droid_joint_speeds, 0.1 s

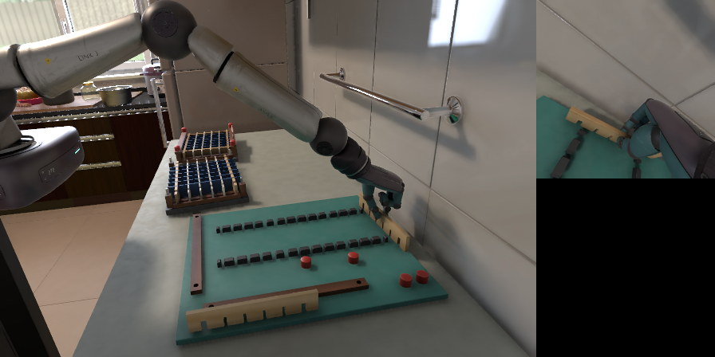R joints -3 77 -14 51 43 13 -31, 812 -21 46, 9 1 -100, 99 -5 9, 0, tips 15 36 125, 16 53 126, 7 44 68, -9 40 60, -20 39 56. Torso joints 740. Base. Camera 490 -651 437, 10 91 -40, 99 -13 -6

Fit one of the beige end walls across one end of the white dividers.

[-0.06, -0.22, -0.10, 0.13, -0.02, 0.13, 0.08, 1.00, 0.000, 0.000, 0.000, 0.000, 0.000, 0.000, 0.000, 0.000, 0.000, 0.000, 0.000, 0.000, 0.000, 0.000, 0.000, 0.000, 0.000, 0.000, 0.00]
